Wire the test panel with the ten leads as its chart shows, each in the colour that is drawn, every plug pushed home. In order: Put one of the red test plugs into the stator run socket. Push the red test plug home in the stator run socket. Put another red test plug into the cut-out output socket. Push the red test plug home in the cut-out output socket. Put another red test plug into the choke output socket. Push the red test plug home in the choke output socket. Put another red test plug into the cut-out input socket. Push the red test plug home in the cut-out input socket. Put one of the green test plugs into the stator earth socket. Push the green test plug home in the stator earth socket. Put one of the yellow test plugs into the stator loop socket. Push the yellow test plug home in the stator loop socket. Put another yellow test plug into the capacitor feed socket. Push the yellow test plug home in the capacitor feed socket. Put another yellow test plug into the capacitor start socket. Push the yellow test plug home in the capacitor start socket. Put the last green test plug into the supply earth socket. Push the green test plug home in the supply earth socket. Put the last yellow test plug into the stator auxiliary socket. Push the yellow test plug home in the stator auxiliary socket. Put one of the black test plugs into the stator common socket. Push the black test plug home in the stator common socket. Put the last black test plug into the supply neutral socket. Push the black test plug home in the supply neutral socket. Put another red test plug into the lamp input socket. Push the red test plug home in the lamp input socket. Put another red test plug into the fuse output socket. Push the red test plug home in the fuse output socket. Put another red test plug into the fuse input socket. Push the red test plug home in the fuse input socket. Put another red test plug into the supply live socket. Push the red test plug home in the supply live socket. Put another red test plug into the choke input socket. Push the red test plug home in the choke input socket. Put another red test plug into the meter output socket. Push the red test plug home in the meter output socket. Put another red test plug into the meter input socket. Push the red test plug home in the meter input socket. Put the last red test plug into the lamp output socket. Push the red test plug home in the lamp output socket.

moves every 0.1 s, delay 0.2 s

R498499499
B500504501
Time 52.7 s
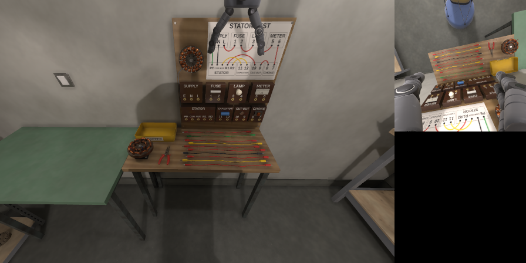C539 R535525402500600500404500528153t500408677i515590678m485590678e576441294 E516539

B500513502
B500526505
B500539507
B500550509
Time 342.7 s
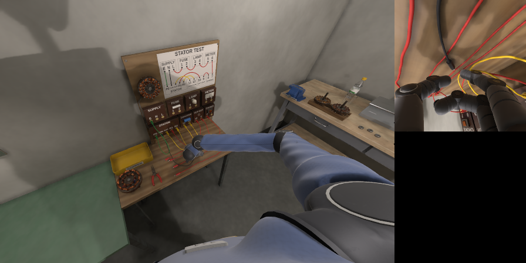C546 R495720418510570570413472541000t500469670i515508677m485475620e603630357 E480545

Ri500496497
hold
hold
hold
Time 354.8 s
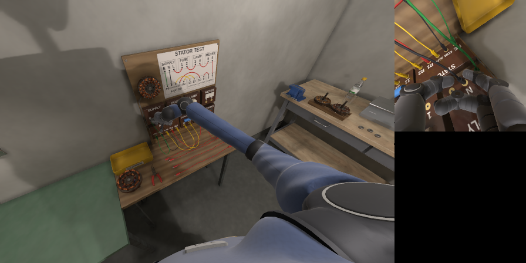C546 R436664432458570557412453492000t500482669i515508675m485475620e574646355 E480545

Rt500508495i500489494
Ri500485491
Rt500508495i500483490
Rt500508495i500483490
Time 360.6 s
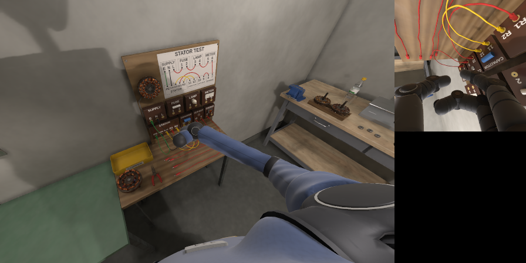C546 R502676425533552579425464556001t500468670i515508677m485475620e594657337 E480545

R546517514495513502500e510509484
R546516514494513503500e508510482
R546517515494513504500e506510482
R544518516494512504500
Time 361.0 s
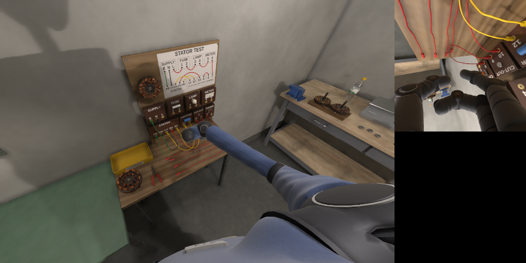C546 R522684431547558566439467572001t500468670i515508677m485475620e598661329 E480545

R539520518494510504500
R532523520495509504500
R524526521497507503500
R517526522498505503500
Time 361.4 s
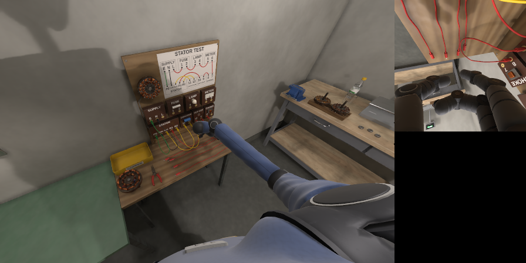C546 R538692438552566554452470582001t500468670i515508677m485475620e598664325 E480545

R511522519498503502500
R506517515
R503512509500500501500
R502506506
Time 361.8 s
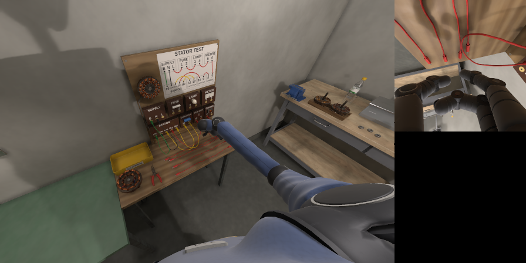C546 R545703446554570548459472587001t500468670i515508677m485475620e598662328 E480545

R500502502500500501500
hold
hold
hold
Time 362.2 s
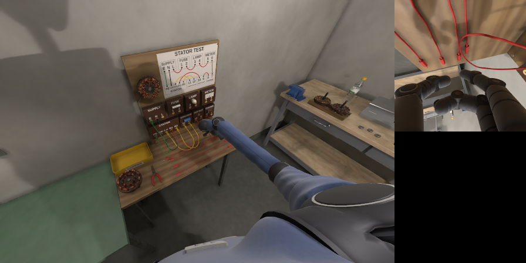C546 R546706449553570548459472587001t500468670i515508677m485475620e599659331 E480545

hold
R499499499
hold
R499498499
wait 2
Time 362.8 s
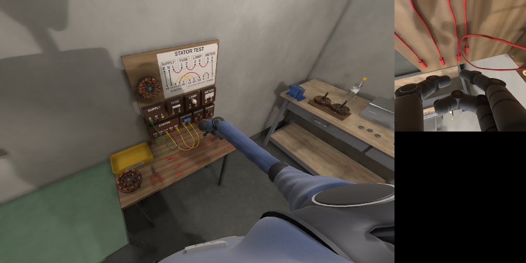C546 R545706449553570548459472587001t500468670i515508677m485475620e599659331 E480545

hold
Rt500495500i500491494
hold
Ri500492494
hold
Ri500498498
hold
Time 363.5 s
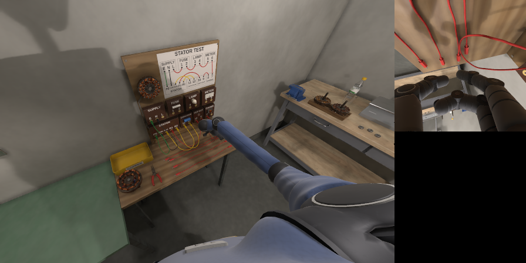C546 R545706449553570548459472587001t500464670i515499670m485475620e599659331 E480545

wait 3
R504501504500503500500
R509504510500506500500
R514506517500510500500
R518508521501512500500
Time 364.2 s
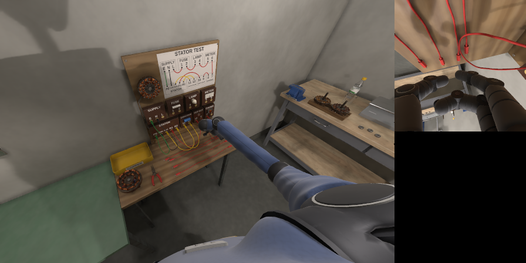C546 R547707451554570546462472588001t500464670i515498669m485475620e599659332 E480545

R519509522501513499500
R519510521501513499500
R514513515500510500500
R509516509500506500500
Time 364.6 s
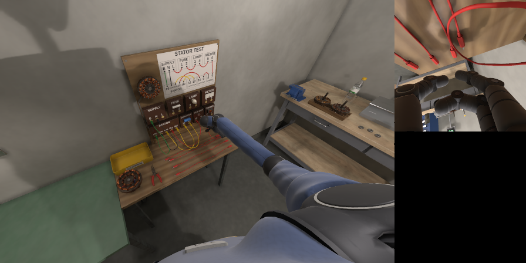C546 R555712460563569535480472594001t500464670i515498669m485475620e592654340 E480545

R502515503
R499510499501501500500
R499505498
hold
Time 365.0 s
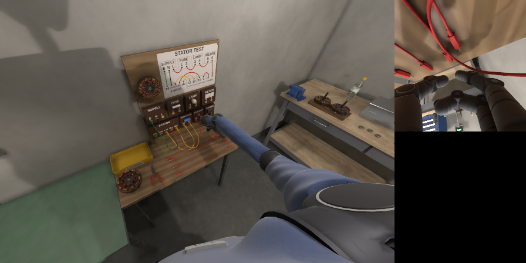C546 R558719463565569531486472595001t500464670i515498669m485475620e590652343 E480545

hold
hold
hold
R496505497
R493511496500499501500
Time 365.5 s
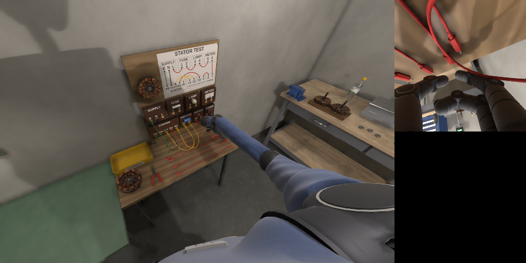C546 R558720463565569531486471595001t500464670i515498669m485475620e590652343 E480545

R491513496
R492511496500500501500
R492509496
R494506496
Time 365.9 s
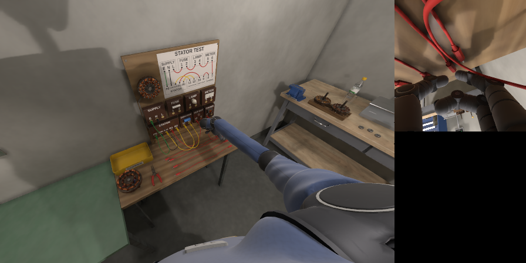C546 R555725462564570531485471595001t500464670i515498669m485475620e589653343 E480545

hold
R499499498
Rt500501499
Rt500501498
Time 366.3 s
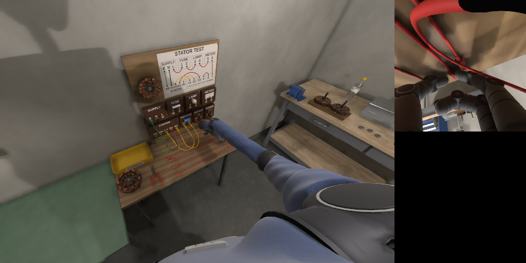C546 R553727461564570531486471595000t500465669i515498669m485475620e588653343 E480545

hold
Rt500519499
Rt500516502
Rt500516501
Rt500517498
Rt500521494i500496498
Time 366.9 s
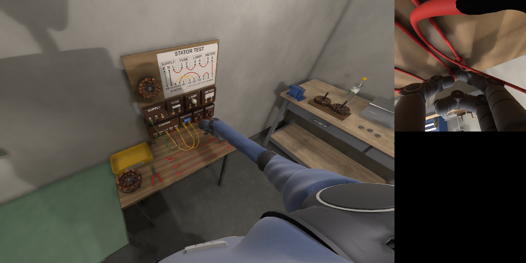C546 R553727461564570531486471595000t500479670i515500670m485475620e588653343 E480545

Rt500523490i500491495
Rt500523490i500484492
Rt500523490i500483490
Rt500521490
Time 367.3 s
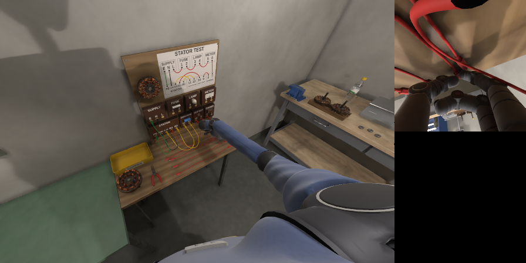C546 R553727461564570531486471595000t500486671i515507673m485475620e588653343 E480545

hold
hold
R500497499
R499496499
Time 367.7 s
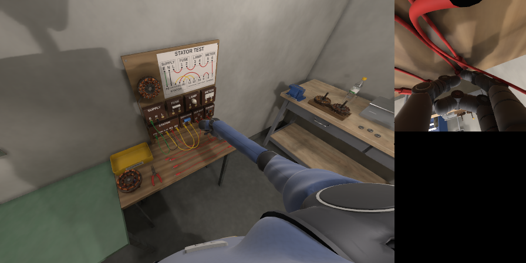C546 R553727461564570531486471595000t500489673i515509673m485475620e588653343 E480545

R499496499
R499496498
R500496498
R500495499
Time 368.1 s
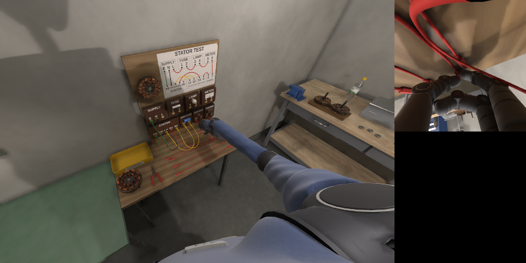C546 R553727461564570531486471595000t500490673i515509673m485475620e588653343 E480545

R500493499
R499491499
hold
hold
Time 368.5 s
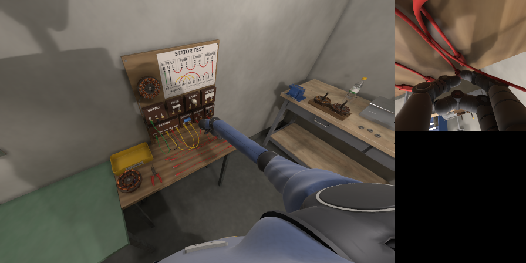C546 R553725461564570531486471595000t500490673i515509673m485475620e588653343 E480545

R500498498
hold
R500497498
R503492492499498500500
R507486483499496499500
R514484469499493499500
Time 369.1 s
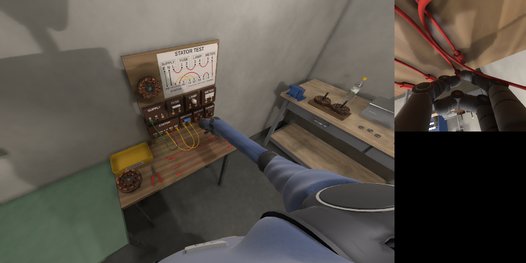C546 R554724461564570531485472595000t500490673i515509673m485475620e589654341 E480545

R518484459499491499500e532514465
R522483454499490499500e535515460
R521479455498490498500e535513458
R521473458498489497500e532512457
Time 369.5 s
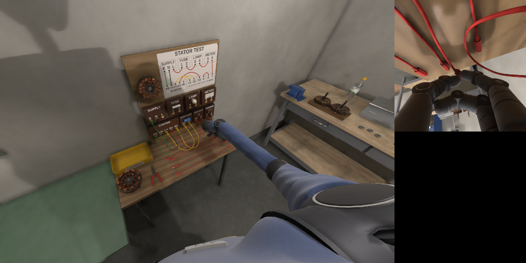C546 R559718450561571536476473593000t500490673i515509673m485475620e599659331 E480545

R519467462498489497500e526511458
R517460467498489497500
R514455471498490497500
R512452475498490498500
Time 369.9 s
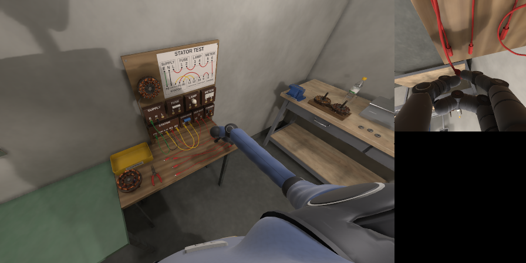C546 R567708433556570544460475588000t500490673i515509673m485475620e613664313 E480545

R511451478499490498500
R511450479499490497500e486518471
R509450481499489496500e477520474
R500454485499487496500e472518481
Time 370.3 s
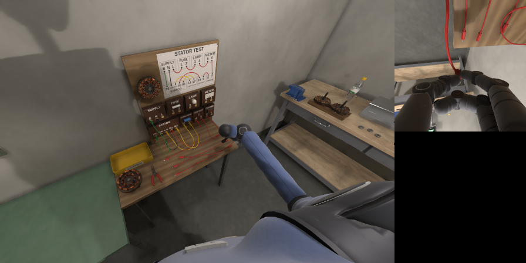C546 R572688423549571551446478582000t500490673i515509673m485475620e613672296 E480545

R488461492499486496500e472514491
R470475503499484496500e480506506
R457488513499483496500e491498518
R451495517500482496500e497494524
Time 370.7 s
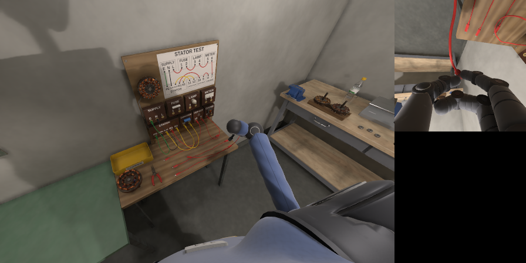C546 R573670418541570558431482570000t500490673i515509673m485475620e600681287 E480545

R450496518500482496500e497493525
R450496517499481497500
R450496517499481497500
R449496517500481497500
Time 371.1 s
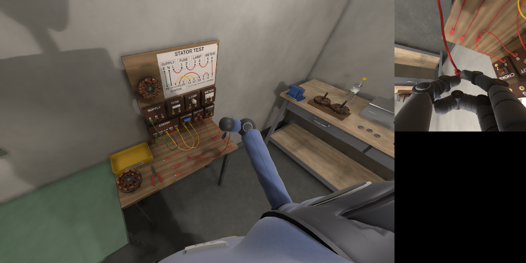C546 R551667425528568567413488548000t500490673i515509673m485475620e596679298 E480545

R450496518500481497500
R449496518500481498500
R449496518501481498500
R452496519501482498500e534454552
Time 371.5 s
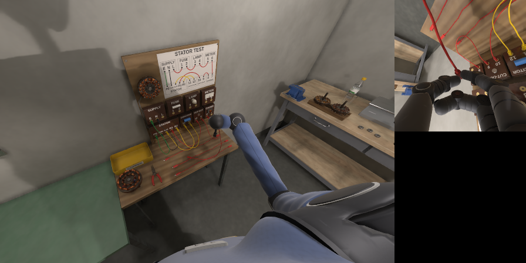C546 R533666433515568572404493527000t500490673i515509673m485475620e596674308 E480545

R457497522500483498500e529453550
R460497524500484498500
R465497527500486499500
R471497529500489500500
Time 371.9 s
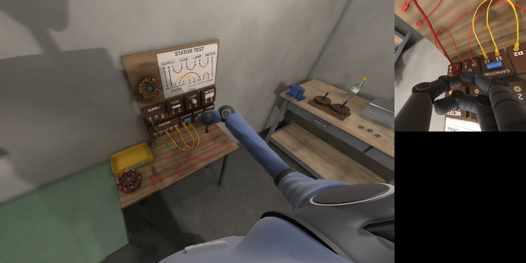C546 R510665443499567575400498500000t500490673i515509673m485475620e607654332 E480545

R475497529500491500500
R481497526500493500500
R485497521500495500500
R490498515
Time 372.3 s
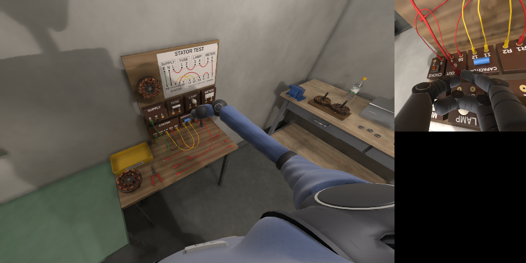C546 R499665455490567574401501487000t500490673i515509673m485475620e606645343 E480545

R493497510501498501500
R496498504
hold
hold
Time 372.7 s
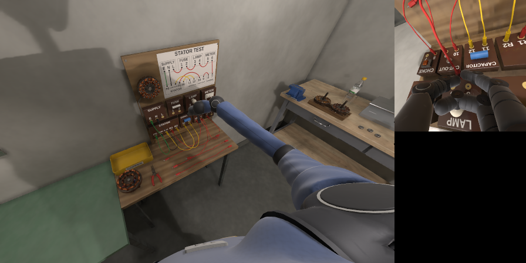C546 R495665461488567574401501483000t500490673i515509673m485475620e605642346 E480545

hold
hold
hold
R495493502499500500500
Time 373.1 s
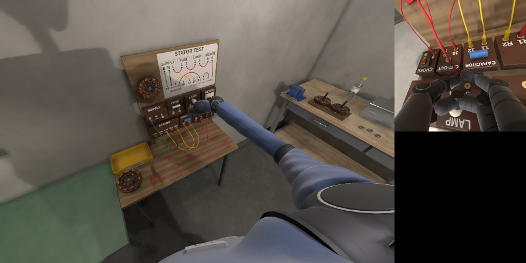C546 R495665461487566574402500483000t500490673i515509673m485475620e605642346 E480545

R490489506499500499500
R488489509499500499500
R491492509499500499500
R493495507
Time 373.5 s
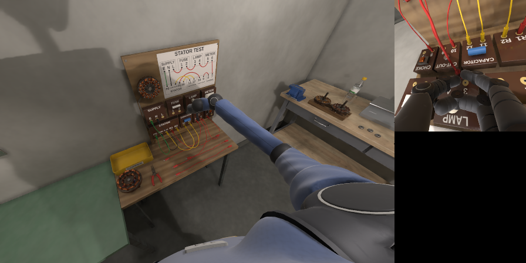C546 R492662464487567573402501482000t500490673i515509673m485475620e600643349 E480545

R496496506
R496497505
R496497504
R496498504
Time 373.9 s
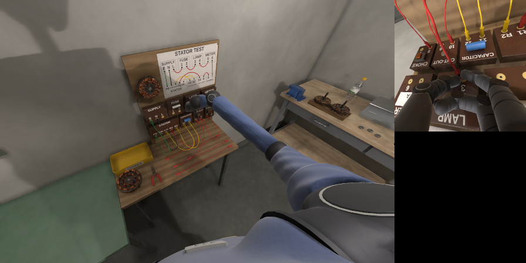C546 R490661467488568572402501482000t500490673i515509673m485475620e596642351 E480545

R495498503
R496498502
hold
hold
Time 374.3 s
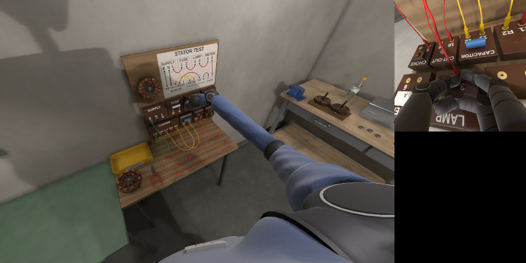C546 R489661469488568572402501483000t500489673i515509673m485475620e594642352 E480545

hold
Rt500487500i500507501
Rt500488499i500513504
Rt500488499i500516506
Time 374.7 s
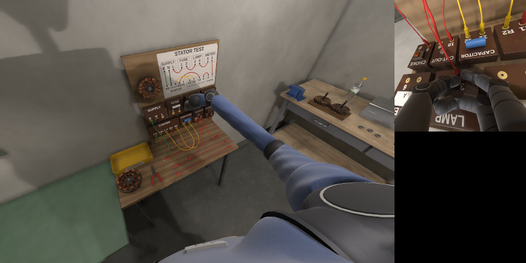C546 R489661469488568572402501483000t500488672i515509673m485475620e594642352 E480545

Rt500488499i500506505
Rt500494498i500497502
Rt500499498i500493500
Rt500503498
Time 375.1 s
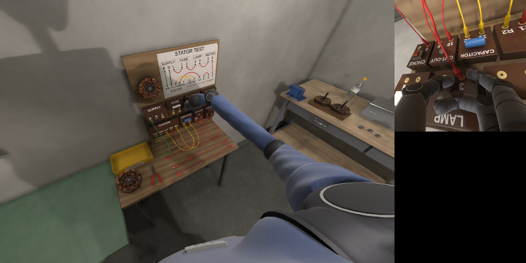C546 R489661469488568573402501482003t500473671i515520679m485475620e595641352 E480545

hold
hold
R501498494501501500500i500499500
R502498490501502501500
R505500488502502501500
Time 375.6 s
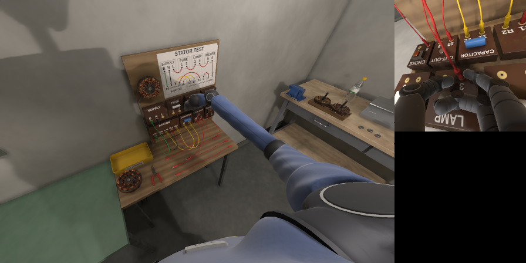C546 R489661469488568573402501482000t500475669i515515678m485475620e595641352 E480545

R506503489502502501500
R506505492502502501500
R504505496
R501503498
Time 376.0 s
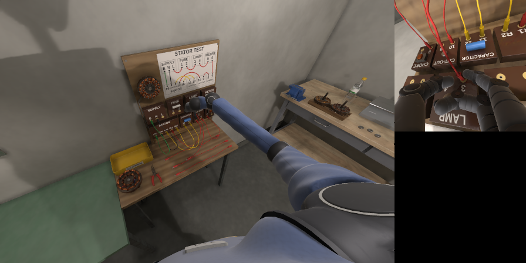C546 R491663465489566575401500485000t500476669i515515678m485475620e601642349 E480545

hold
hold
hold
hold
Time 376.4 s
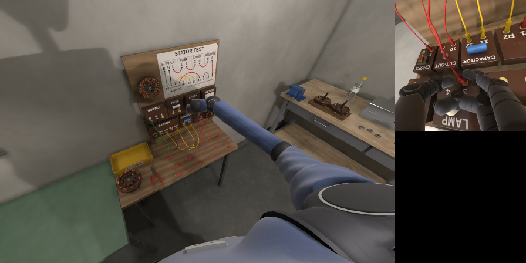C546 R492664465489565575401499486000t500476669i515515678m485475620e602641349 E480545

hold
R500499499
hold
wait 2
Rt500514499i500486493
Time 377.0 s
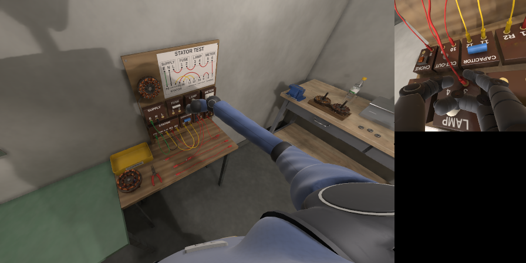C546 R492664465489565575401500486000t500476669i515515678m485475620e602641349 E480545

hold
Rt500510499i500488493
Rt500504499i500493496
Rt500507496i500489493
Rt500509495i500485491
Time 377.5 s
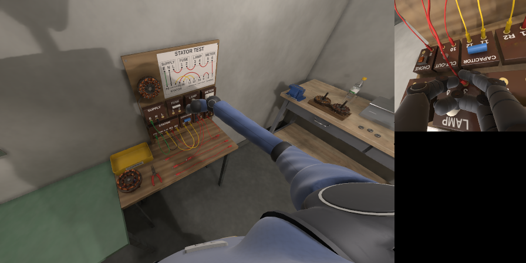C546 R492664465489565575401500486000t500486669i515505673m485475620e602641349 E480545

Rt500510495i500483490
Rt500510494i500483489
Rt500511494
Ri500483490
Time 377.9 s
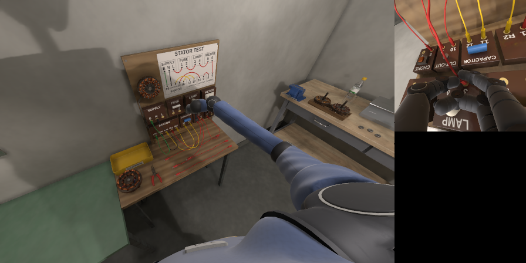C546 R492664465489565575401500486000t500488668i515504672m485475620e602641349 E480545

hold
hold
hold
R498499501
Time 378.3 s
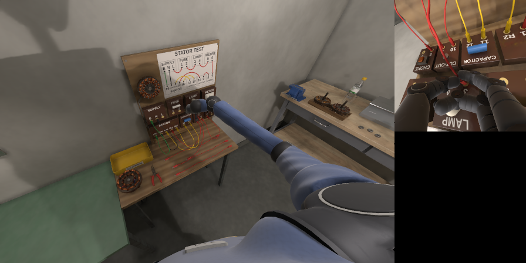C546 R492664465489565575401500486000t500488667i515504672m485475620e602641349 E480545

R497498503
R495497505
R494497507t500503500i500493498
R494498507t500505498i500490497
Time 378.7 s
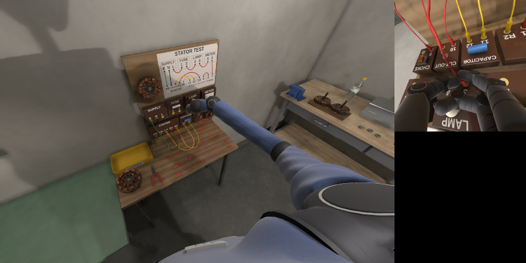C546 R491664466489565575401500486000t500488667i515504672m485475620e601641350 E480545

R494497507t500508496i500487496
R496498505t500511494i500486495
R497499505t500514493i500485493
R497500505t500517492i500485492
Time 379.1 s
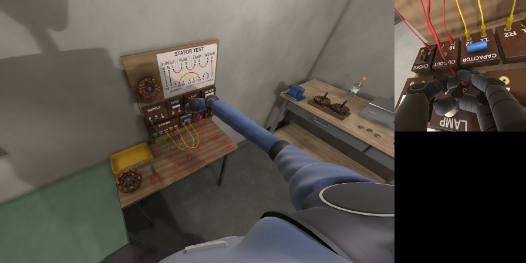C546 R490664468489565575401500486000t500486668i515502672m485475620e599641351 E480545

R497500505
R497499505
R496498505
R497498503t500505500i500496498
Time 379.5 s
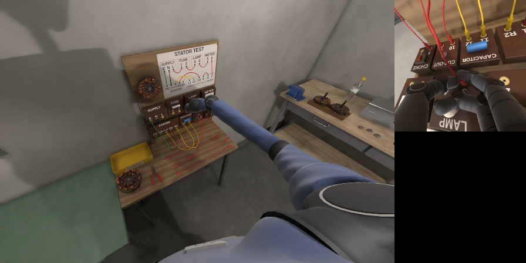C546 R490665468489566575401500486000t500487667i515502672m485475620e599641351 E480545

R498498501t500509497i500495496
R499498500t500512495i500493494
R499498500t500515492i500490493
R499498500501499500500t500515492i500485492
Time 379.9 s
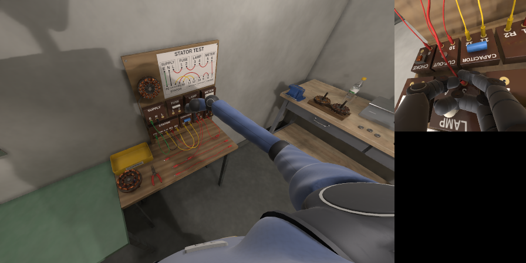C546 R490664468489565575401500486000t500488667i515504672m485475620e600641351 E480545

Rt500515492i500485494
hold
hold
Rt500484502i500507505
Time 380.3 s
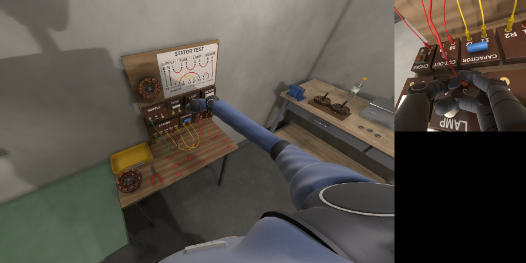C546 R491664467489565575401500485000t500490666i515505672m485475620e601640350 E480545

Rt500485502
Rt500488500i500507505
Rt500485501i500506504
Rt500490502i500502503
Rt500494502i500498500
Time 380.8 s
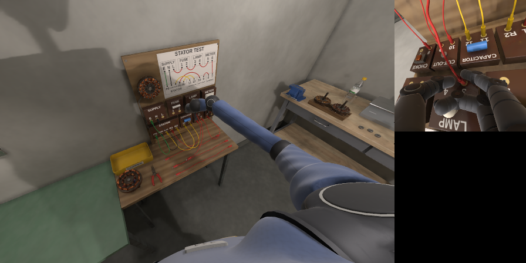C546 R491665468489565575401500485000t500477668i515511676m485475620e601640350 E480545

Ri500496498
Ri500496498
Ri500496498
Ri500494497
